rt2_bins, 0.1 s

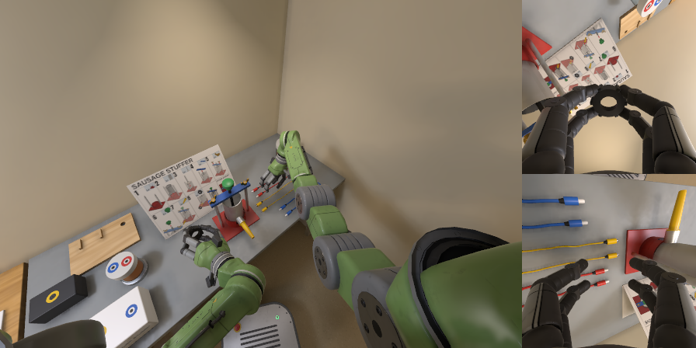R 620 -158 141, -15 32 -93, -42 84 36, 59, tips 18 -38 147, 18 37 147, -18 38 147, -18 -38 147. L 369 150 282, 74 56 -36, -30 76 58, 25, tips 19 20 146, 18 -21 146, -18 -21 146, -18 21 146. Base. Camera 111 -13 821, 65 -12 -75, -18 -98 0

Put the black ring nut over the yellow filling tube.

0 128 128 128 128 128 128 135 128 128 128 128 128 128 128 128 128 128 128 128 126 109 113 140 127 122 234 128 128 128 128 128 128 128 128 128 128 128 128 128 128 128
